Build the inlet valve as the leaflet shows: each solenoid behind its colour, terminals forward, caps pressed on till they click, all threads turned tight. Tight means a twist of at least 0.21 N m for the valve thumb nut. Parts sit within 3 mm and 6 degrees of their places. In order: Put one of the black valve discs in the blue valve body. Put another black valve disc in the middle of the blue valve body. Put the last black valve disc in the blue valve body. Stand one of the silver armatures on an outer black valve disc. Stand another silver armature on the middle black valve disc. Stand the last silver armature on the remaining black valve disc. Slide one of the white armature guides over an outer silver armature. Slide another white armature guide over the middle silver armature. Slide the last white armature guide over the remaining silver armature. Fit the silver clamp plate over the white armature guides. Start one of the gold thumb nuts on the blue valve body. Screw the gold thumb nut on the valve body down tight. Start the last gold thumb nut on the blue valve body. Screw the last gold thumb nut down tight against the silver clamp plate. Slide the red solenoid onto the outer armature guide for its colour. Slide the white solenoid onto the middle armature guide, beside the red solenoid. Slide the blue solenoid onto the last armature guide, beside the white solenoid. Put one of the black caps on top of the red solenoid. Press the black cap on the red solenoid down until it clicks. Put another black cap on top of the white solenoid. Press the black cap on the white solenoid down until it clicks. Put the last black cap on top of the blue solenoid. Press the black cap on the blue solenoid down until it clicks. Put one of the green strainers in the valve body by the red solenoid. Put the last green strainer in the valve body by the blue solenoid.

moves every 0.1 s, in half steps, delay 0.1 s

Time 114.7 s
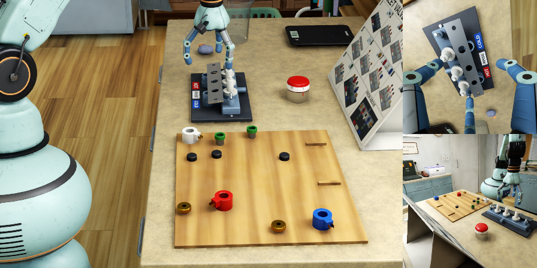C530 R508680658500600500427500569109t500437647i554531647m446531646e445578611

R503500494501432499500
R503502494500434497500
R504502490499438499500
R507506487500448500500
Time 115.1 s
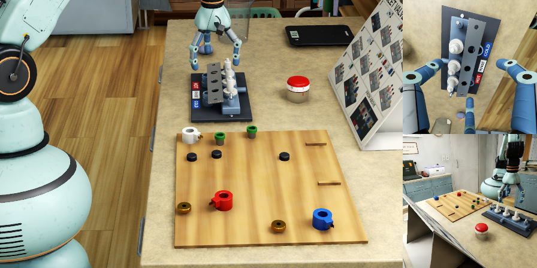C530 R508680657500600500403500524109t500437647i554531647m446531646e445578611

R507526487500470500500
R504546490
R503550494
R501540499
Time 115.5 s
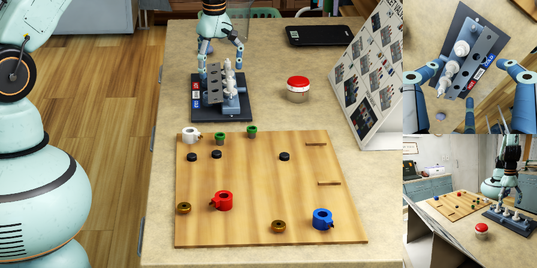C530 R509685655500600500400500499109t500437647i554531647m446531646e447580611

R500522500
hold
hold
hold
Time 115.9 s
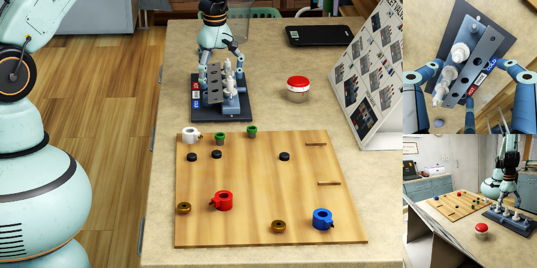C530 R510691654500600500400500499109t500437647i554531647m446531646e449582612

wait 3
Rt500512501
hold
Rt500512501
Rt500512500
Rt500512499
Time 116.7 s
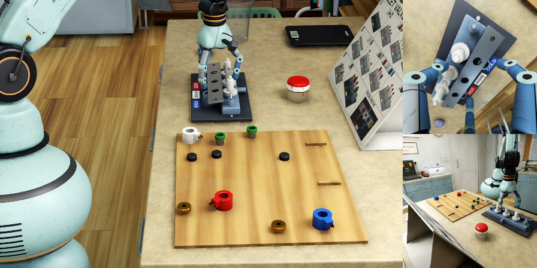C530 R510691654500600500400500499102t500448648i554531647m446531646e449582612

Rt500512499
Rt500511499
hold
hold
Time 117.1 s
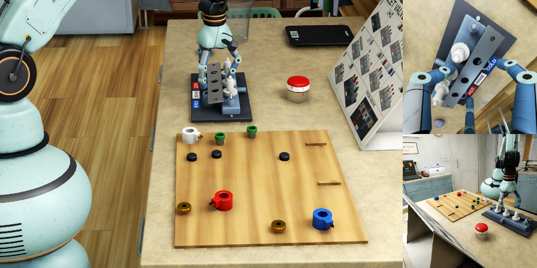C530 R510691654500600500400500499092t500462647i554531647m446531646e449582612

Rt500501500
hold
hold
R497508500500500492500
R494514500500500483500
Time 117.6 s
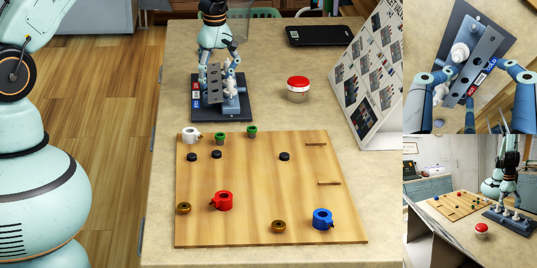C530 R510691654500600500400500499090t500466647i554531647m446531646e449582612

R494516500500498480500
R494514500500498483500
R497516500500500489500
R501518501
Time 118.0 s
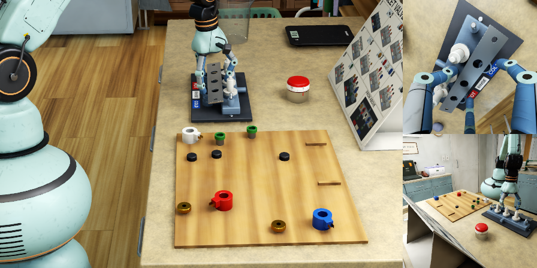C530 R509694654513599500401513498090t500466647i554531647m446531646e445579613

R503516500
R503512500
hold
R501504499
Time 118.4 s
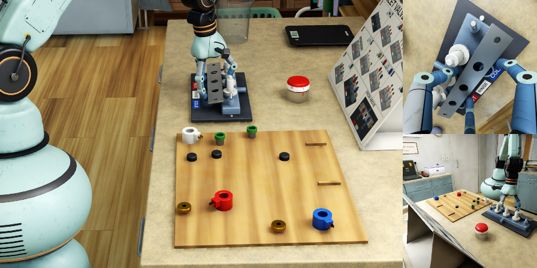C530 R509698654515599500401515498090t500466647i554531647m446531646e445580614

R503502500
R504500501
R504498501
R504498499
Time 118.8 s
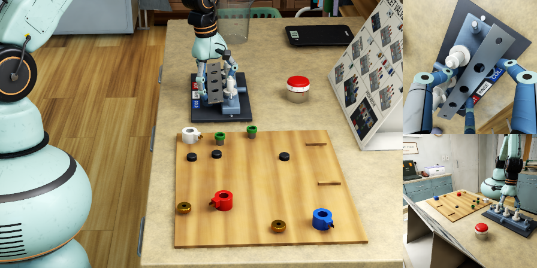C530 R510698654515599500401515499090t500466647i554531647m446531646e446581614

hold
hold
R501500501
hold
Rt500507500
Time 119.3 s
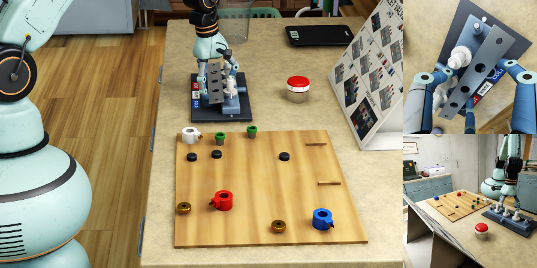C530 R510698654515599500401515498091t500466647i555531647m446532646e446581614

Rt500505501
Rt500505501
Rt500506500
Rt500507500
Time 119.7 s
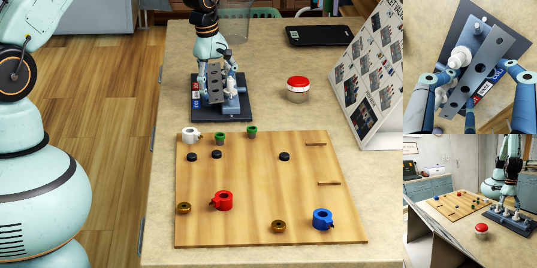C530 R510698654515599500401515498087t500471648i555531646m446532646e446581614

Rt500508499
Rt500507499
Rt500507499
Rt500509498
Rt500509498
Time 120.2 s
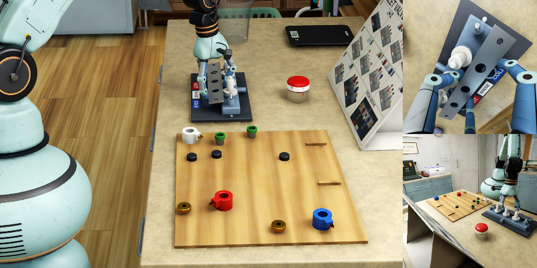C530 R510698654515599500401515498082t500479647i555532646m446533646e446581614

Rt500511496
Rt500511495
Rt500512494
hold
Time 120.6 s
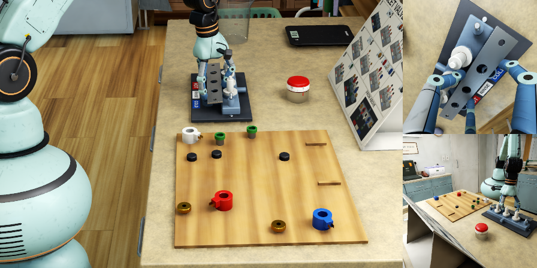C530 R510698654515599500401515499082t500483647i555535646m445534646e446581614

R500498500
R500494500
R500490500
R499488499
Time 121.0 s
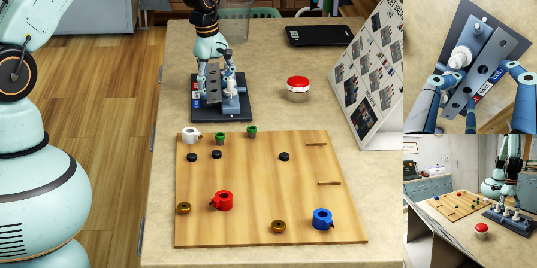C530 R510698654515599500401515499082t500484646i555536646m445536646e446581614

R499488499
R500490500
R500492500
R500494500
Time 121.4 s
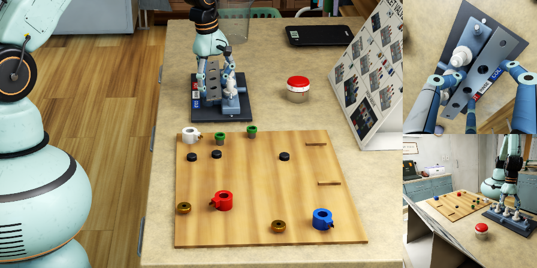C530 R510695654515599500401515498082t500484646i555536646m445536646e445580613

hold
hold
hold
R500490500500500503500
R500480500500500506500
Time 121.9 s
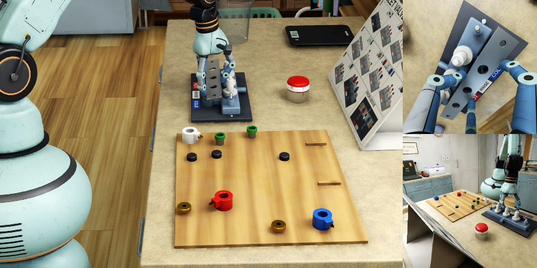C530 R510695654515599500401515498082t500484646i555536646m445536646e445580613

R500472500501500510500
R503466500501500513500
R506466500501500513500
R508468500500498514500
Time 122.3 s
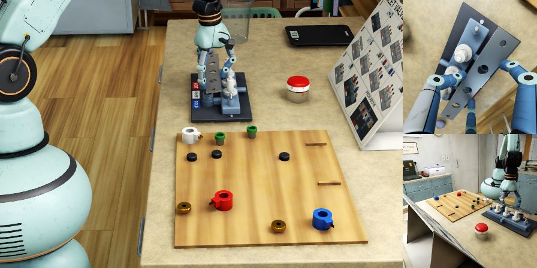C530 R510690654508600500400508499082t500484646i555536646m445536646e446579612

R517472500500498511500
R525478500501500507500
R531486500
R533494501
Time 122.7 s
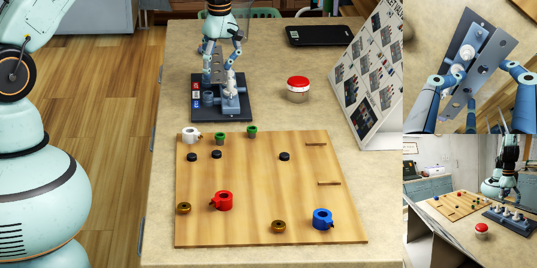C530 R514684654500600500400500498082t500484646i555536646m445536646e449581611

R528500500
R521502501500500500500
R511500500
R506498500
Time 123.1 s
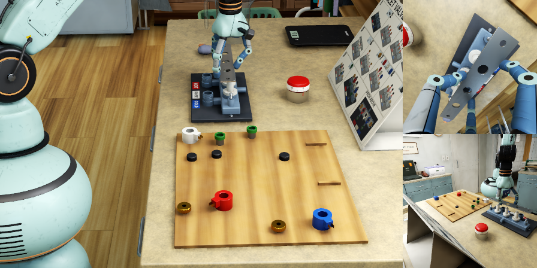C530 R520684655500600500400500498082t500484646i555536646m445536646e453585611

hold
hold
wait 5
R504506501
R506514503
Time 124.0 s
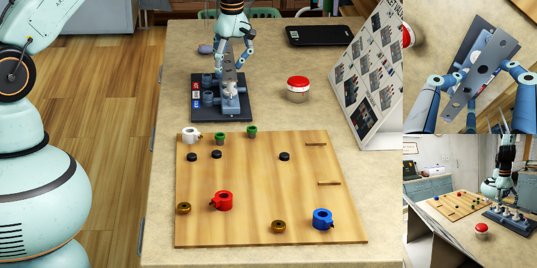C530 R521684655500600500400500498082t500484646i555536646m445536646e454586611

R504520501
R501520501
R500518500
R500518500
